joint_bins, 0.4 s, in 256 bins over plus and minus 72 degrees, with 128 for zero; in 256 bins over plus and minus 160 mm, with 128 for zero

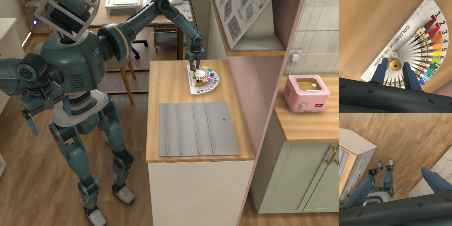R joints -15 132 41 98 -46 100 -147, 375 -300 506, 0 0 -100, 0 -100 0, 110. L joints 9 108 -76 74 144 -41 106, 149 712 97, 0 0 -100, 29 96 0, 34. Torso joints 488. Base. Camera 1137 -554 1191, -51 53 -68, 73 68 -1

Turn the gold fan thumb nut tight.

128 128 128 128 128 128 128 255 128 128 128 128 128 128 129 0 128 128 128 128
